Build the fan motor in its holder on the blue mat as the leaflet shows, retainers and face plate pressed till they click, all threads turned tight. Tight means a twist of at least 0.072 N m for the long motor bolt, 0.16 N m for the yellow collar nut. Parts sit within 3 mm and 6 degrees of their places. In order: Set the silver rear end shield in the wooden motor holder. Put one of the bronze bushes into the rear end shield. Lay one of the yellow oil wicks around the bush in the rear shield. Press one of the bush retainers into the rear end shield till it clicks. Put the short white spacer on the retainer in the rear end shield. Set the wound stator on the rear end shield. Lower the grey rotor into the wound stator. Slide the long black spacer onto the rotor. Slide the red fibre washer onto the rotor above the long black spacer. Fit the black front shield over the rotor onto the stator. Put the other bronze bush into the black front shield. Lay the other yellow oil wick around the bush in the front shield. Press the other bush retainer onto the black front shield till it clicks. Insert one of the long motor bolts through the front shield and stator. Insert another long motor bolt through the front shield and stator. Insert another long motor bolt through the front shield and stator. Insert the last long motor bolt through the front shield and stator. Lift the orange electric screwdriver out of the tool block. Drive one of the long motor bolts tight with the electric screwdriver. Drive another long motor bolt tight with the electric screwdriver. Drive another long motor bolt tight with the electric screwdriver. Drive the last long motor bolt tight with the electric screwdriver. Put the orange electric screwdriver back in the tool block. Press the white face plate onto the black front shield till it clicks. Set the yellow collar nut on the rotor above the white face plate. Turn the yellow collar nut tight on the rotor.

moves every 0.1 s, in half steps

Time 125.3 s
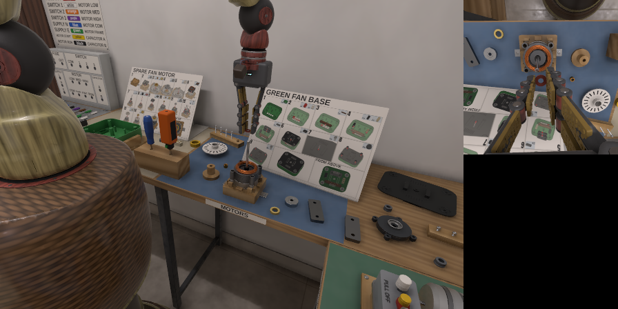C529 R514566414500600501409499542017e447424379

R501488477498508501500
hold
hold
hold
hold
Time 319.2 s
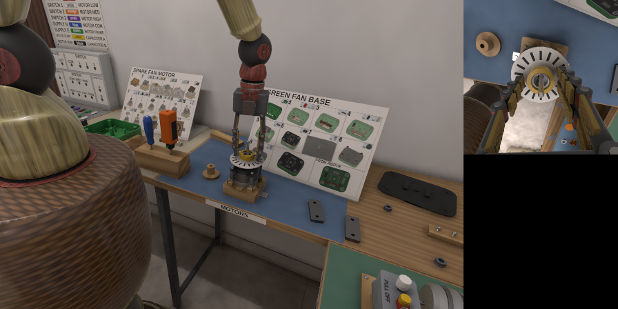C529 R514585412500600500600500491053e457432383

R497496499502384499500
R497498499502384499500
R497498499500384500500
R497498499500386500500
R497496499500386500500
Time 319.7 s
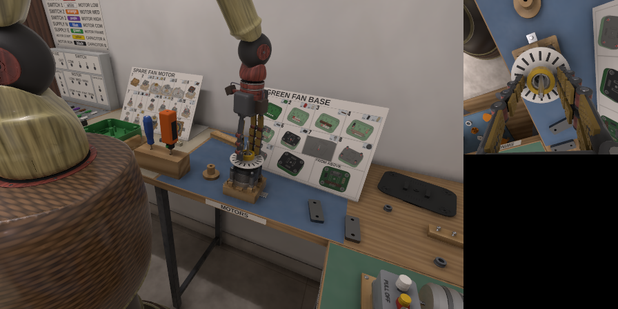C529 R514585412500600500561500580053e457432383

R497496499500384500500
R497496499502384499500
R497496499502384499500
R497496499500384500500
R497496499499384498500
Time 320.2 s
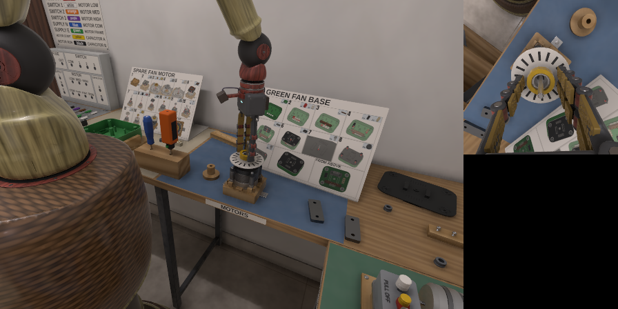C529 R513585412500600500464500593053e457432383

R497498499500384500500
R497498499500386500500
R497496499500386500500
R497496499502384499500
R497496499502384499500
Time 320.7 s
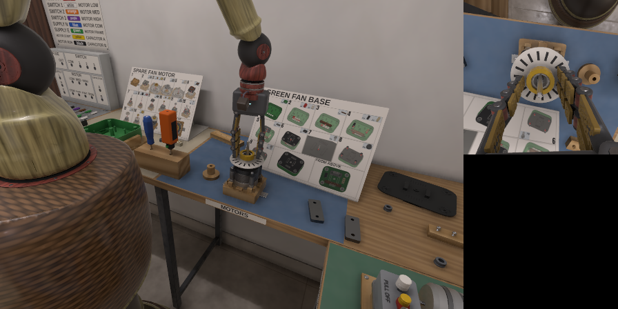C529 R513585412500600500402500518053e457432383

R497496499500384500500
R497496499500384500500
R497498499500384500500
R497498499502386499500
R497496499502384499500
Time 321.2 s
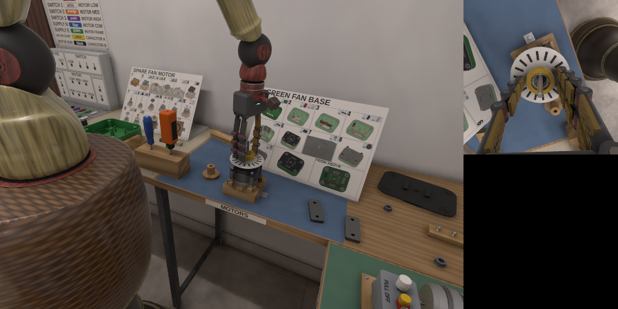C529 R513585412500600500433500426053e457432383

R497496499502384499500
R497496499499384498500
R497496499499386498500
R497496499500402500500
R497496499500442500500
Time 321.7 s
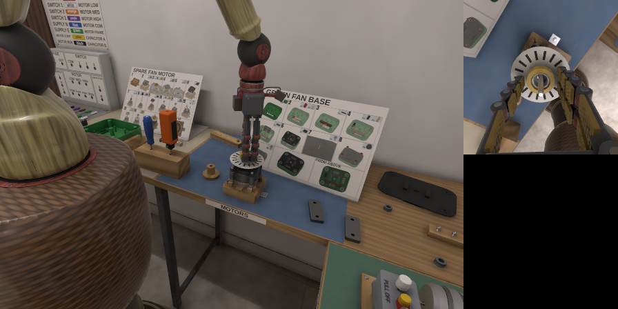C529 R513585412500600500520500402053e457432383

hold
hold
R497498499500502500484
hold
hold
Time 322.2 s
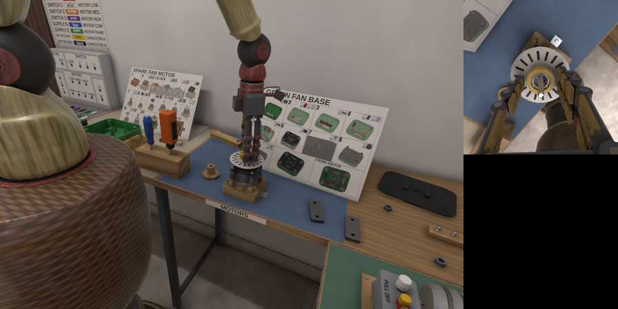C529 R514585412500600500523500403054e457432383

hold
hold
hold
hold
hold
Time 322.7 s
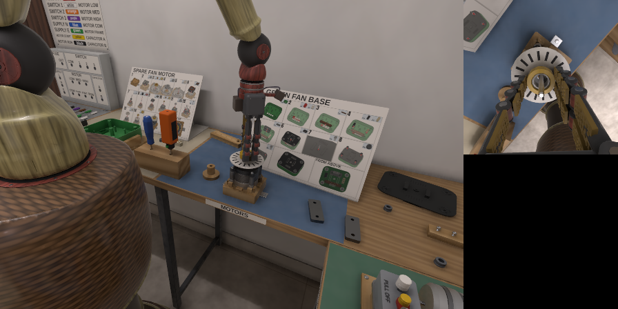C529 R514585412500600500523500403044e457432383

hold
R497496499502500499492
R497496499502516499500
R497496499500558500500
R497496499500596500500
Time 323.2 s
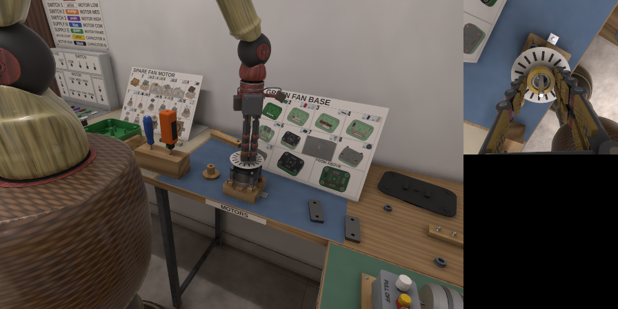C529 R514585412500600500507500400043e457432383

R497496497500614500500
R497496497500616500500
R497496497500616500500
R497496497500616500500
R497496499500616500500
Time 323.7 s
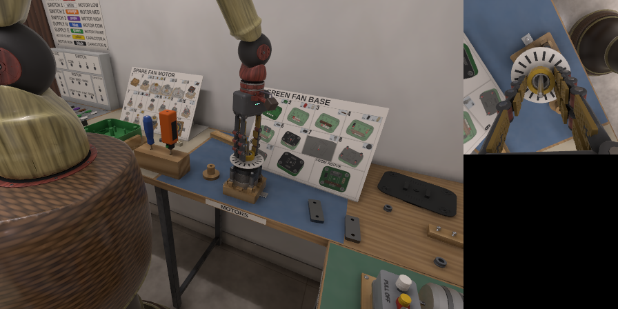C529 R514585412500600500414500450043e457432383

R497496499500616500500
R497496499500616500500
R496496499500616500500
R496496499500616500500
R496496499500614500500
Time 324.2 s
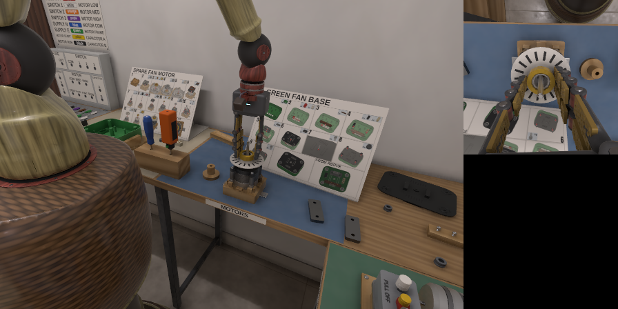C529 R514585412500600500412500547043e457432383

R497496499500616500500
R497496499500616500500
R497496499500616500500
R497496499500616500500
R497496499500616500500
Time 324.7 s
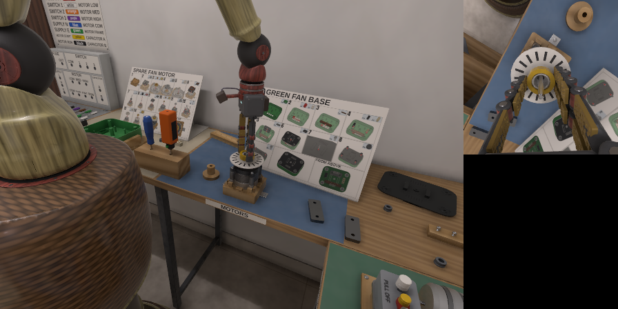C529 R514586412500600500494500600043e457432383

R497496499500616500500
R497496499500616500500
R497496499500616500500
R497496499501616502500
R497496499501616502500
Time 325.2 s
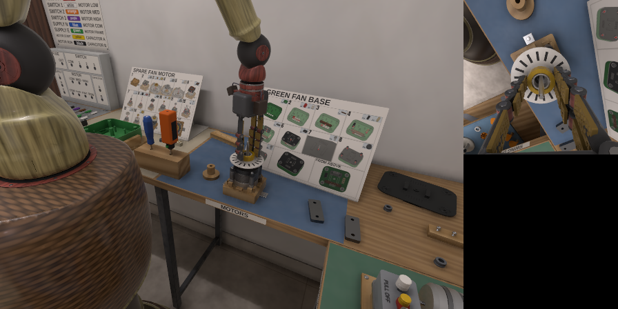C529 R514586412500600501582500557043e457432383

R497496499500616500500
R497496499498614501500
R497496499499614503500
R497496499500616500500
R497496499500616500500
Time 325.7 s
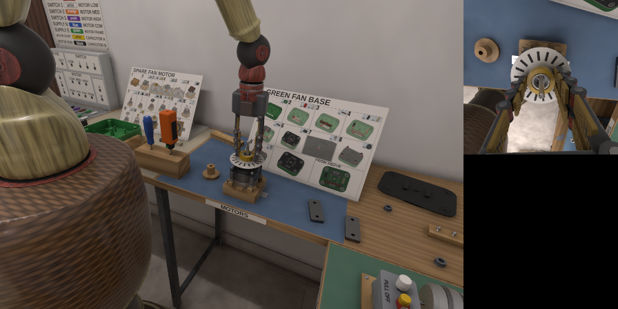C529 R513586412501600500592499461043e457432383

R497496499501600502500
R497496499501558502500
hold
hold
R497496499500500500510
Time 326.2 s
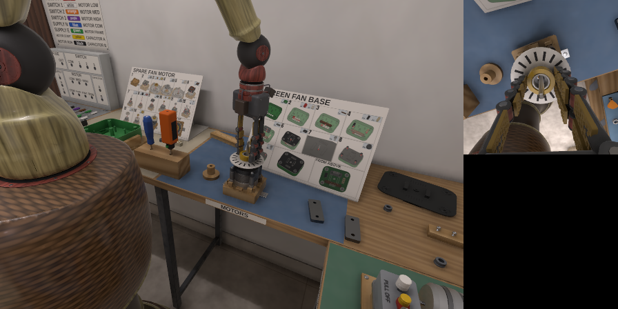C529 R514586412500600500573500431043e457432384

hold
hold
hold
hold
hold
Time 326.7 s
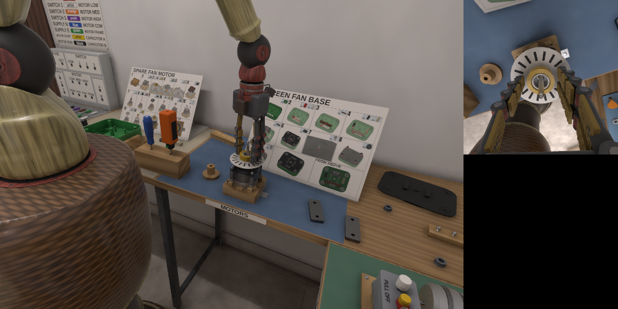C529 R514586412500600500573500431053e457432384

R497498499500498500500
R497498499500466500500
R497496499500424500500
R497496499500396500500
R497496499500390500500
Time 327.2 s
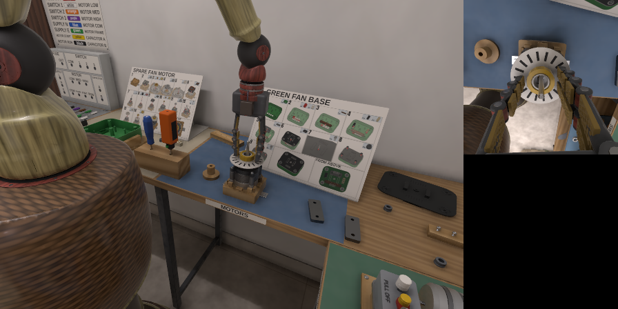C529 R514586412500600500598500478053e457432384

R497498499500390500500
R497496499500390500500
R497496499501390502500
R497496499501390502500
R497498499502390499500
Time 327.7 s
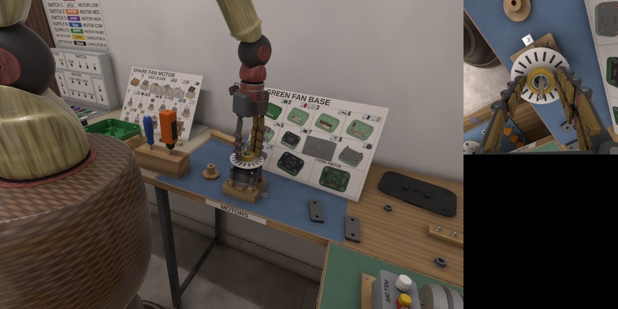C529 R514586412500600500573500568053e458432384

R497498499502390499500
R497496497500390500500
R497496499500390500500
R497496499500390500500
R497496499500390500500
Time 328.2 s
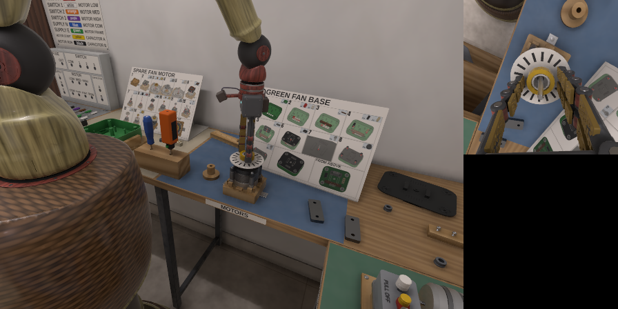C529 R513586412500600500486500599053e457432384

R499496498502390499500
R497496499502390499500
R497498499500390500500
R497496499499390498500
R498496501500390500500
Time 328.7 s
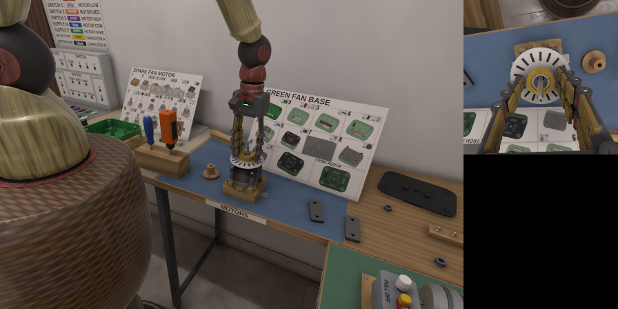C529 R514586412500600500415500553053e457432384

R497496499502390499500
R497498499502390499500
R497498499500392500500
R497496499499390498500
R497496499499392498500
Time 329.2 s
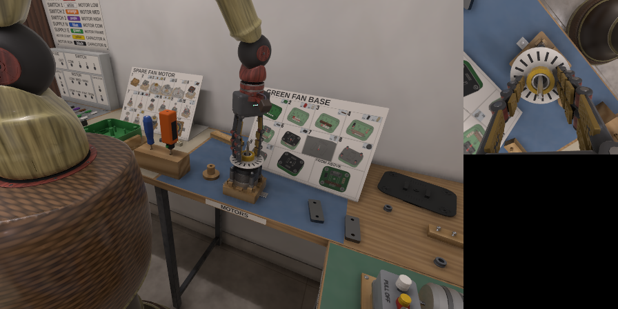C529 R514586412500600500413500451053e457433384

R497496499502424499500
hold
R497496499500494500500
R497496499500500500484
hold
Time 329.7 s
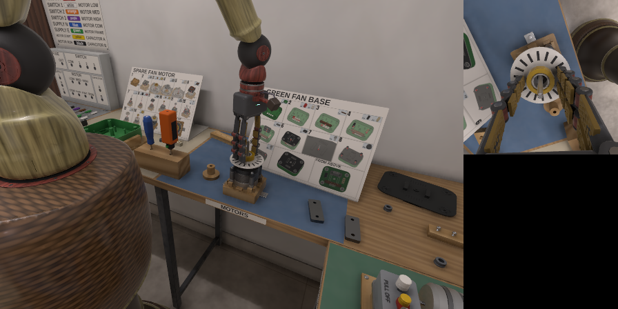C529 R513586412500600500427500432053e457432383

hold
hold
hold
hold
hold
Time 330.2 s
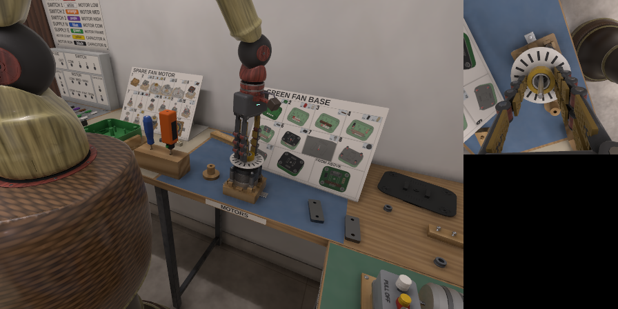C529 R514586412500600500427500432044e457432383

hold
hold
hold
R497498497500502500492
R497498497500534500500
R497498497500576500500
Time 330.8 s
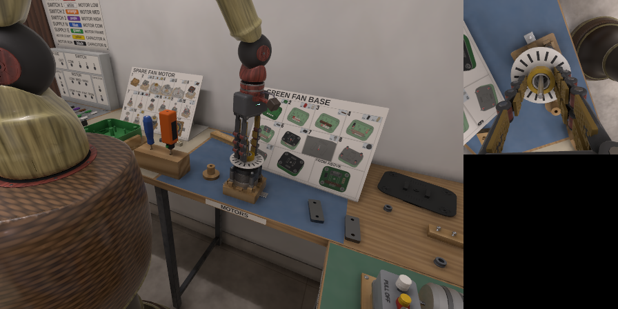C529 R514586412500600501422500438043e457432383

R497498497498602501500
R497498497498610501500
R497498497498610501500
R495498497500610500500
R496498499500610500500
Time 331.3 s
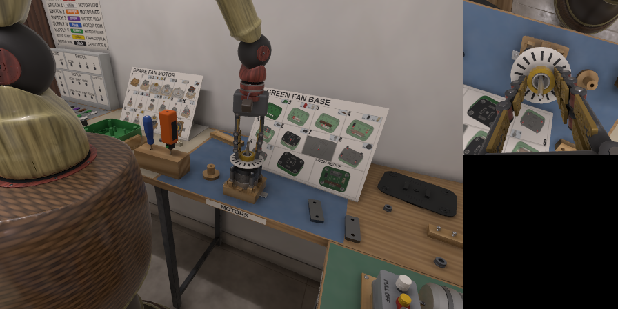C529 R514586412500600500403500525043e457432383

R496498499498610501500
R496498499500610500500
R496498499500610500500
R496498499500610500500
R496498499500608500500
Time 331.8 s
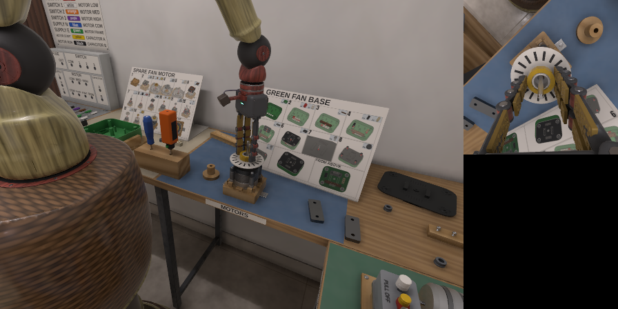C529 R514586412500600500465500594043e457432384

R496498499500608500500
R496498499500610500500
R497498499500610500500
R497498499500610500500
R497498499500610500500
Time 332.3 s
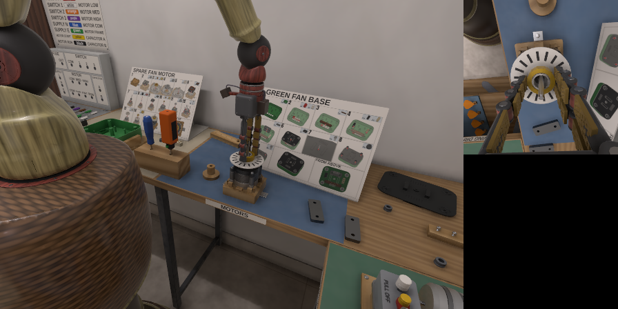C529 R514586412500600500548500588043e457433384

R497498499500606500500
R498498501500574500500
R498498501500534500500
hold
hold
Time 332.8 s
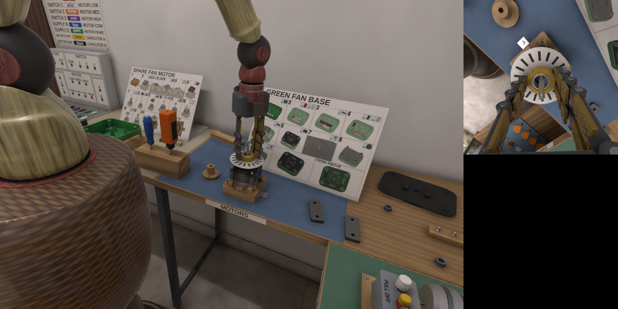C529 R514586412500600500591500542043e457433384

R498498501500516500500
R497498499500532500500
R497498499500540500500
R497498499500540500500
R497498499500540500500
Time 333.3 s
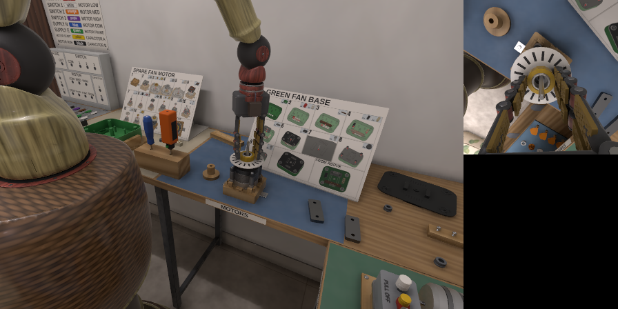C529 R513586412500600500598500519043e457433384

R497498499500538500500
R498498501500526500500
hold
hold
hold
R497498499500502500514
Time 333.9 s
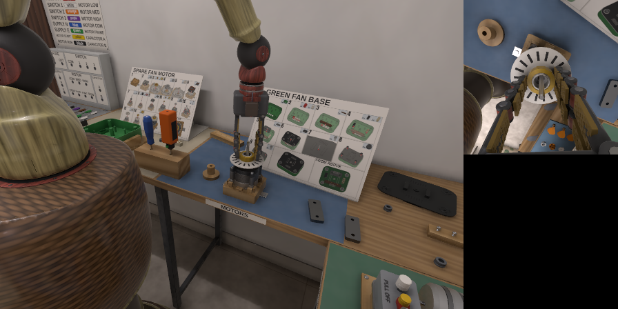C529 R513586412500600500600500501043e457433384

hold
hold
hold
hold
hold
R497496499
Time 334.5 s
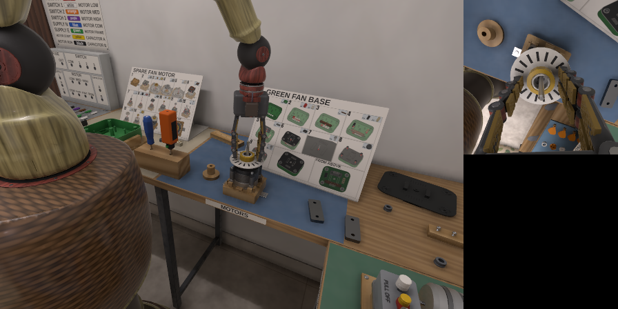C529 R513586412500600500600500501057e458433384

hold
R497488499
R497474499
R497454499
R497440499
R497432499
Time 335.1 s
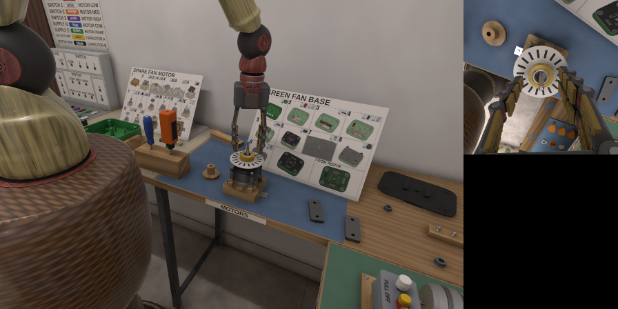C529 R513579412500600500600500501057e453429381

R499430498
R500438500
R497450499
R497466499
R497482499
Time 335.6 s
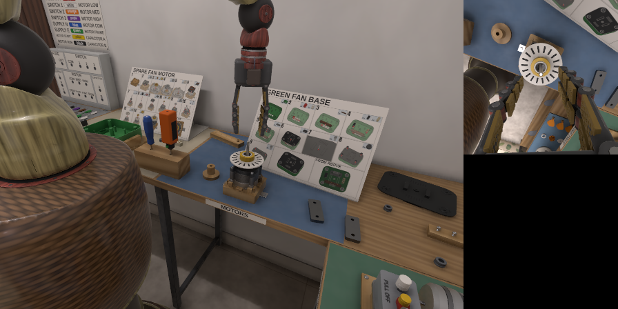C529 R514566412501600500600499501057e446423378

hold
hold
hold
hold
hold
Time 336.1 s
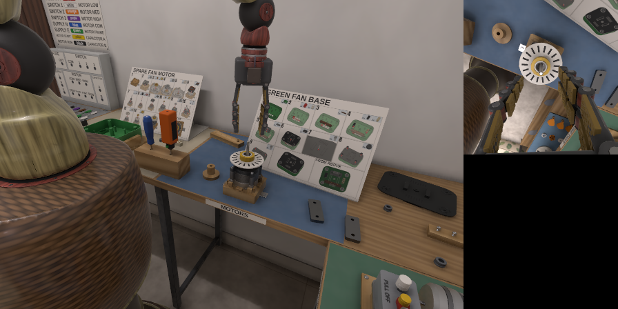C529 R514565412500600500600500501057e446423378

hold
hold
hold
hold
hold
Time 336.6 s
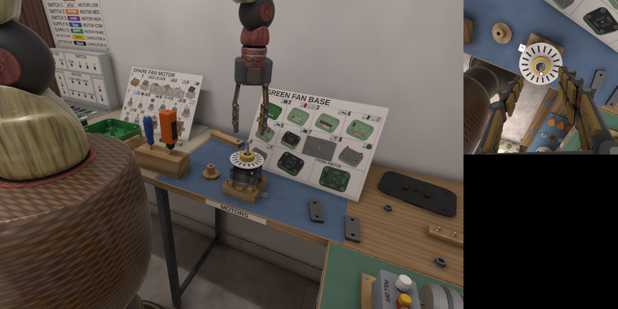C529 R514565412500600500600500501057e446423378

done
